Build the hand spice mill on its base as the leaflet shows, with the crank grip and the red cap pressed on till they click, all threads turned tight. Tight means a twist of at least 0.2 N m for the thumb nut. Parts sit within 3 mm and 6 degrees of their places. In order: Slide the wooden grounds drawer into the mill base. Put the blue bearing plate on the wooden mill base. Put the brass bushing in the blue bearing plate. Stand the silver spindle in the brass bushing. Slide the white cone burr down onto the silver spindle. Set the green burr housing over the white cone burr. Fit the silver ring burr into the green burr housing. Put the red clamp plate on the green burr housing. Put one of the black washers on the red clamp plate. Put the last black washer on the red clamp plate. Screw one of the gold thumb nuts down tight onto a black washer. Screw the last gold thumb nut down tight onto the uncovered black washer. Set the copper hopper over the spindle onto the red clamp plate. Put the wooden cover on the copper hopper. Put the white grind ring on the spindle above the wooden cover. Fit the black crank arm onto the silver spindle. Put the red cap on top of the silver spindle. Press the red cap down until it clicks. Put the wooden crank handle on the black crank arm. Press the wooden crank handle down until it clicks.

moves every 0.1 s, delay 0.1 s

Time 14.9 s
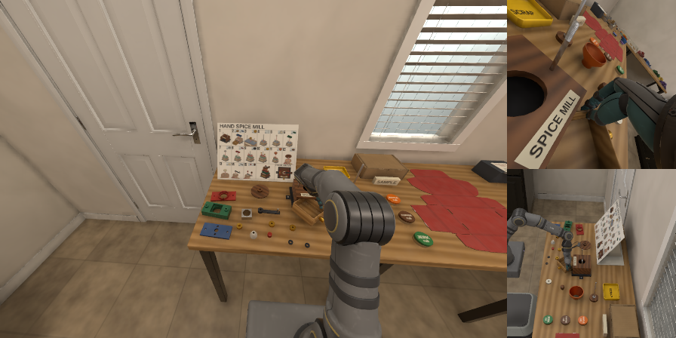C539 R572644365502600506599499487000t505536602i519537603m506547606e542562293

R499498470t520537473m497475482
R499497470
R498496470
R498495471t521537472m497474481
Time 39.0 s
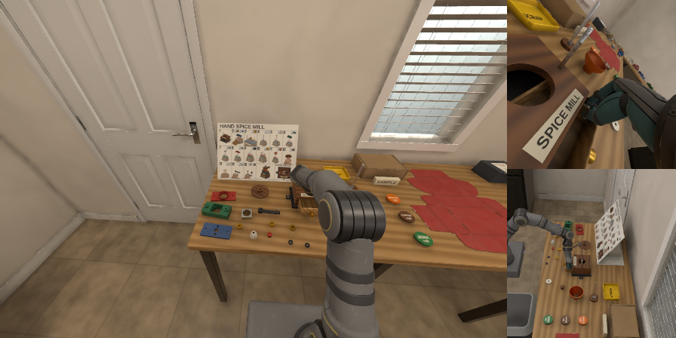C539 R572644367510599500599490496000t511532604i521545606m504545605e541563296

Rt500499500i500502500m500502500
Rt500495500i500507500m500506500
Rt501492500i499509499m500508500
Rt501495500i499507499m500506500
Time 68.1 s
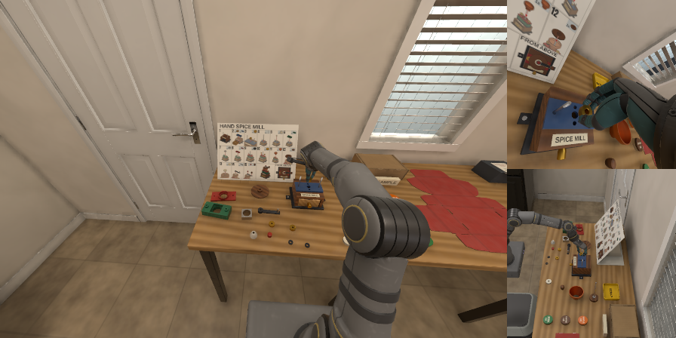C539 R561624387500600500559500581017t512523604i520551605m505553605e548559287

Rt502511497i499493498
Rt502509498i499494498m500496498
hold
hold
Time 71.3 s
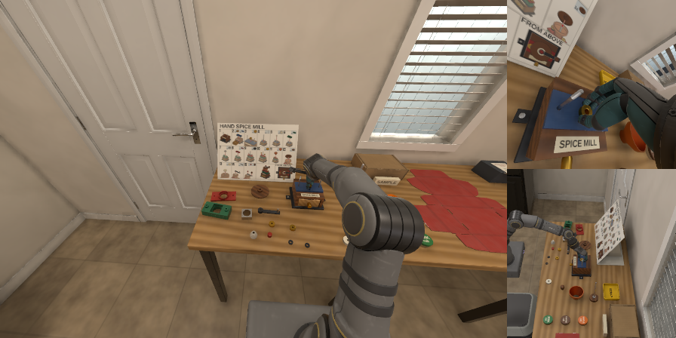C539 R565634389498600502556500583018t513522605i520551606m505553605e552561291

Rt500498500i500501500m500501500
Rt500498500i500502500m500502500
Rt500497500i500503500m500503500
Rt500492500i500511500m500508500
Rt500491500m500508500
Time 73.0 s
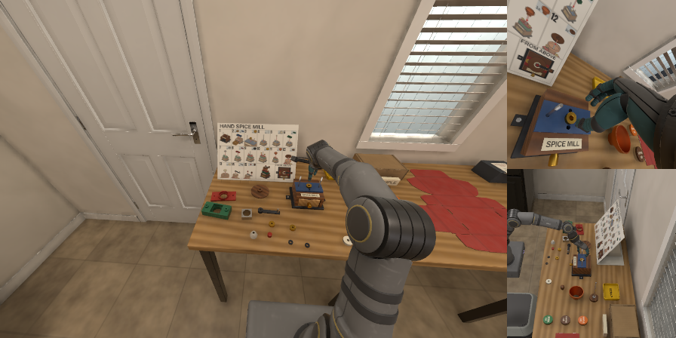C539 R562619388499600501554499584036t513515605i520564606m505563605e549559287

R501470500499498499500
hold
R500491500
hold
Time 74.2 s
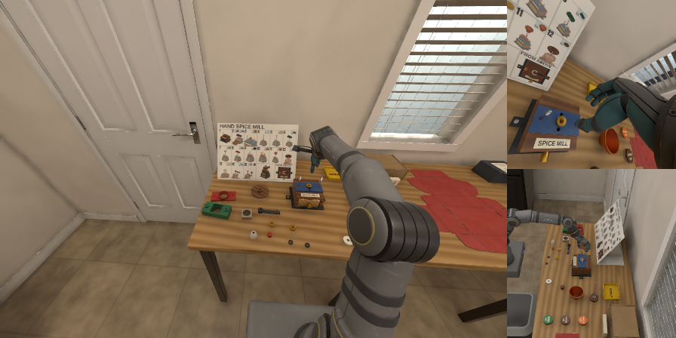C539 R562609388500600500552500585037t513514605i520566606m505561604e549558286

Rt500480498i495517497m501483465
Ri496510497m501492475
hold
Rm500499495
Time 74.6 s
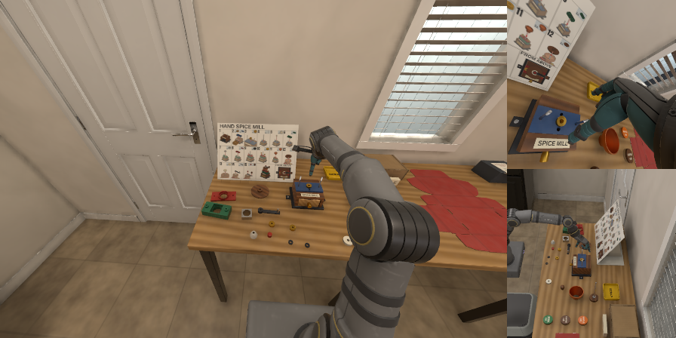C539 R562609388500600500552500585058t513491604i514587605m505537567e549558286

hold
Rm500500499 B501498500
B503490500
B507478500
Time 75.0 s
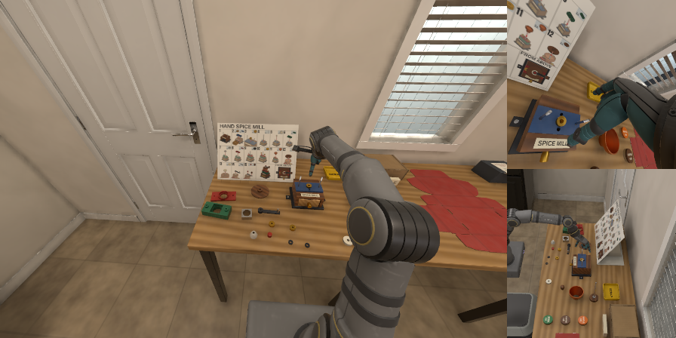C539 R562609388500600500552500585061t512490603i513589604m505536562e549558286

B511464500
B515453499
B517445499
B519439499
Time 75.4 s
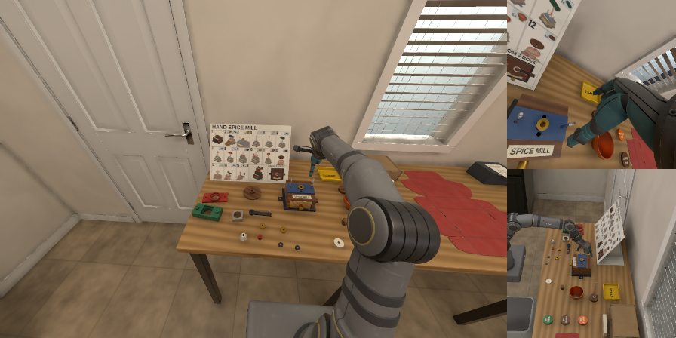C538 R568607390500600500552499585061t512490603i513589604m505537563e555555288

B520435499
B520434499
R501500501 B519437499
B518443500
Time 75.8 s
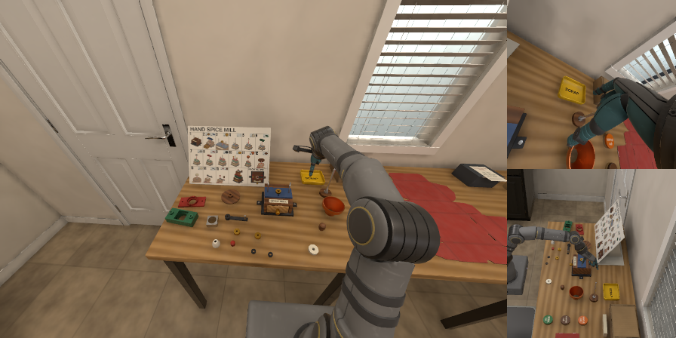C538 R572607390500600500553500585061t512490603i513589604m505537563e557555287

B516451500
B513460500
B508472499
B504485499
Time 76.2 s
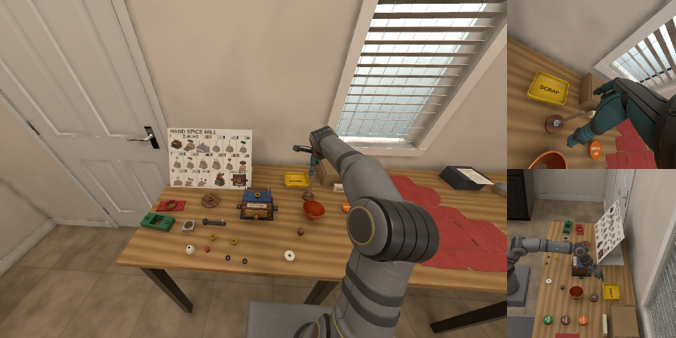C538 R566609390500600500551500586061t512490603i513589604m505537563e553558287

hold
hold
hold
hold
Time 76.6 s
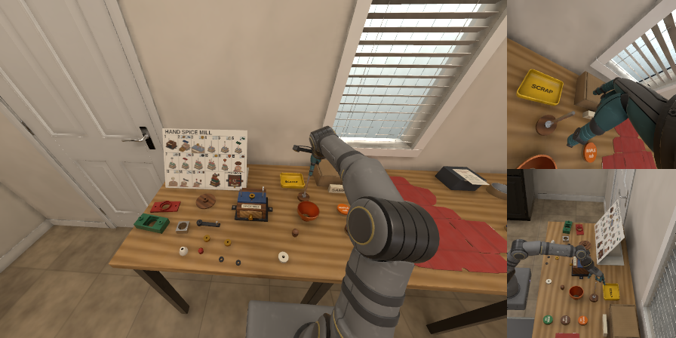C539 R560608389500600500552500585061t512490603i513589604m505537563e547556287

R501500500t500502501i499499500
R497503500t500511501i499494501
R495506500t500516501i500489501
R494508500i500485501
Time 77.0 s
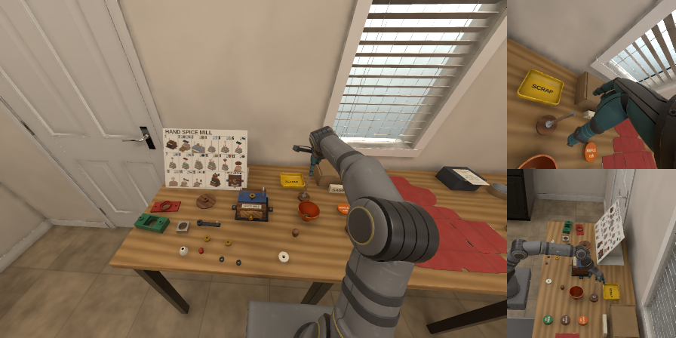C539 R561608389500600500552500585056t512493604i512587604m505537563e547556287

R495508500t500511500i500487501
Rt500512500i500487500
Rt500507500i500489500
Rt500504500i500496500
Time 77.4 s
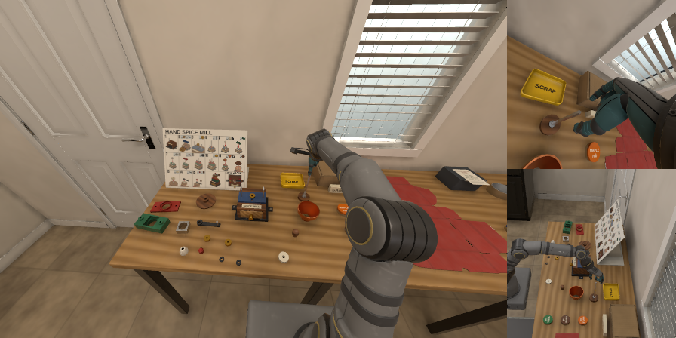C539 R559610389500600500552500585031t512510605i513570606m505537563e546556287

Rt500502500i500497500
Rt500502500
Rt500501500i500496500
Rt501506499i501492499m500500498
Rt500502500i500499500m500500499
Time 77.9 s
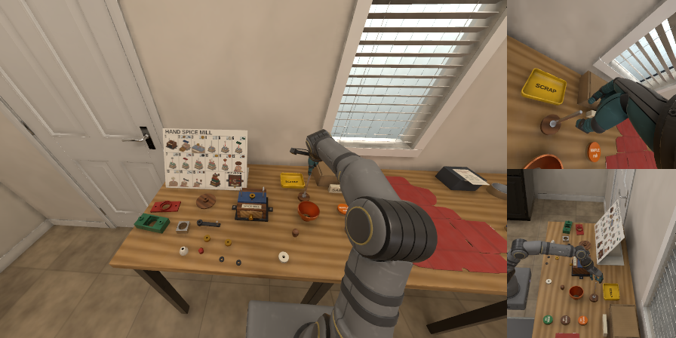C539 R559611389500600500552500585023t512515605i513563606m505537563e546556287

Ri500502500m500500501
Rm500500501
Rt500499500
hold
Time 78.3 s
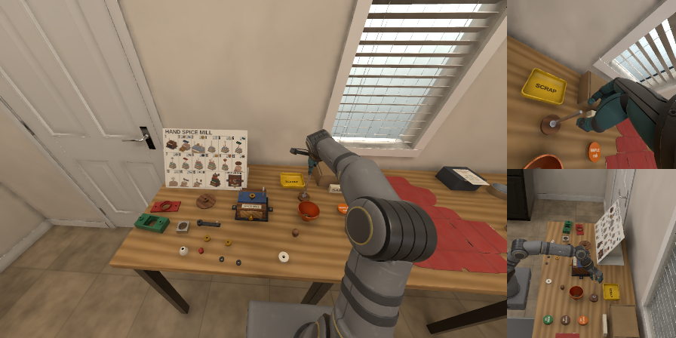C539 R559611389500600500552500585020t513516604i513562605m505537562e546556287

hold
hold
R500500500
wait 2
R500506501t500505500i500495500
R500511501500501500500
R500516501t500505500i500495500
R500518501t500504500i500495500
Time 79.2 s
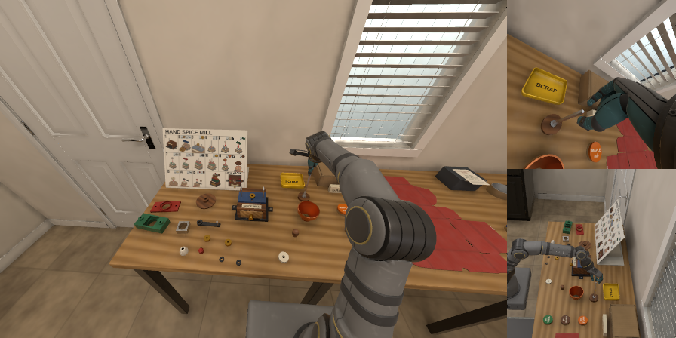C539 R559612389500600500553500585015t513520604i513558605m505536562e546557287

R500516501t500504500i500495500
R501514501t500504500i500495500
R501509501t500504500i500495500
R501506500t500504500i500494500
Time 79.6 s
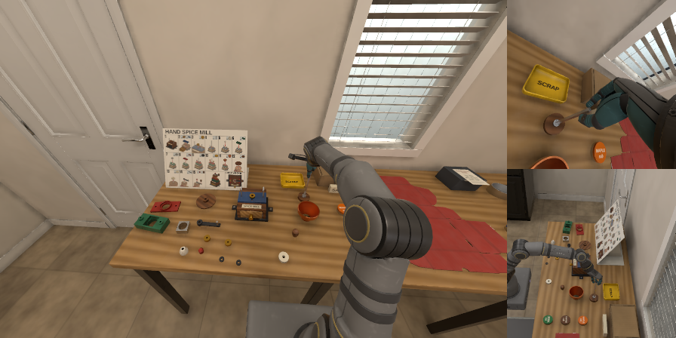C539 R558617389500600500553500585008t513524604i513553606m505537562e546557288

Rt500504500i501494500
Rt500504500i501494500
Rt500504500i501494500
Rt500501500i500497500
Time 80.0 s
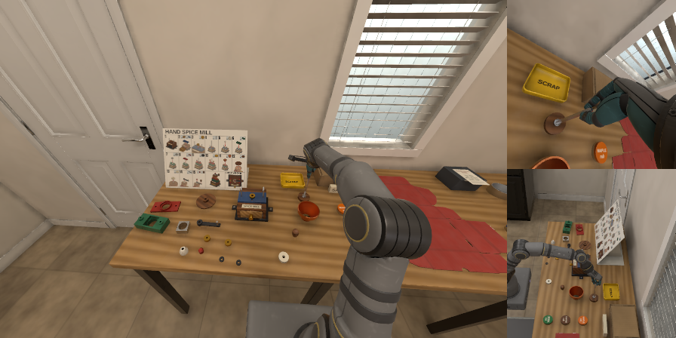C539 R558618389500600500553500585001t513528605i514547606m505537562e546557288

Rt500504499i501494498m500500499
Rt500507498i501492497m500500497
Rt501508497i501493497
Rt501510497i501492497m500500497
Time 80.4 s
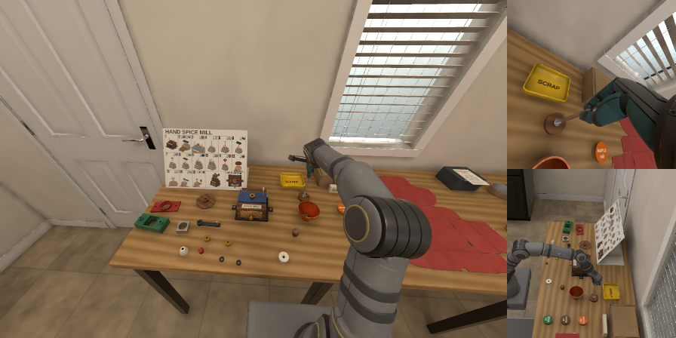C539 R558618389500600500553500585000t513528605i514545606m505537560e546557288

Rm500500497
Rt501508498
Rm500500497
R500494500
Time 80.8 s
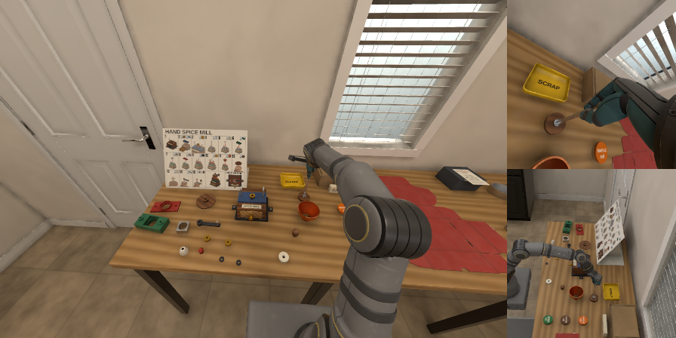C539 R558618389500600500553500585000t513529604i514545606m505537557e546557288

R500489500
R500484500m500501498
R500481500
R498476500
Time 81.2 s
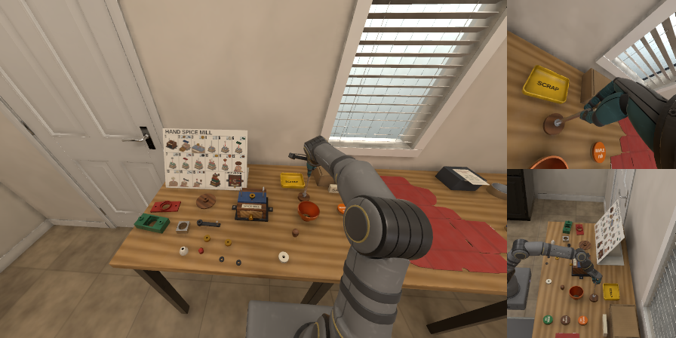C539 R558616389500600500553500585000t513529605i514545606m505537555e546557288

R494469498
R483461496
R472454492499501500500
R460450490
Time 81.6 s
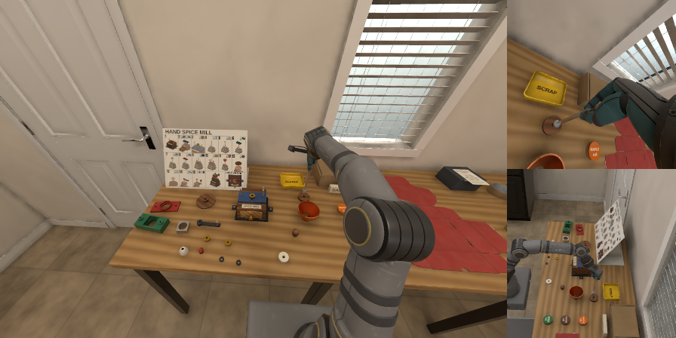C539 R556606389500600500553500585000t513529605i514545606m505538554e545556287

R452450487
R447452486
R443455485500501500500
R440460484
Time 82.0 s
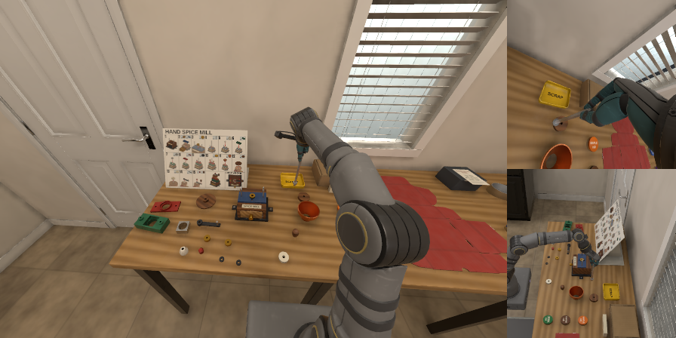C539 R542592385500600500554500584000t513529605i514545606m505538554e541555285

R437464483
R436469482500501501500
R434476482
R432487482
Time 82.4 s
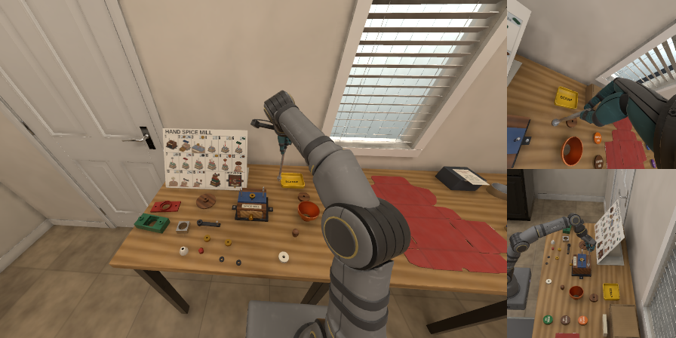C539 R525582378500600500554500584000t513529605i514545606m505538554e539557283

R433499482500501500500
R440518484
R451534487
R467544491
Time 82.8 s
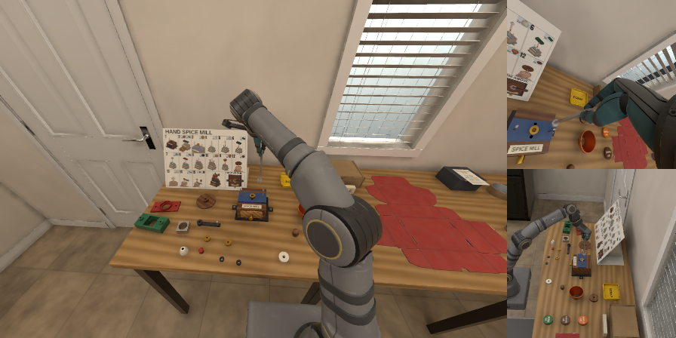C539 R505583373500600500555500584000t513529605i514545606m505538554e533558285

R481544495
R492532497
hold
R500507499
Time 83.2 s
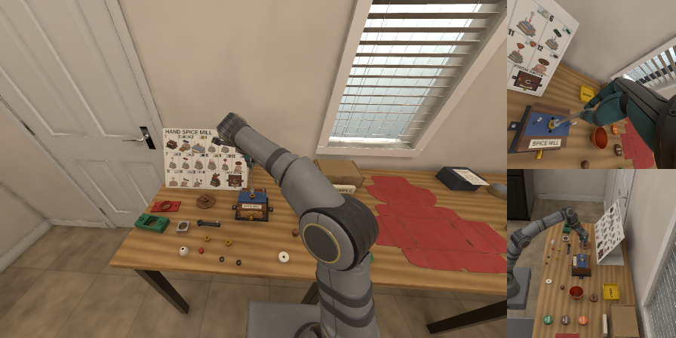C539 R498595371500600500555500584000t513529605i514545606m505538554e531558284

hold
hold
hold
hold
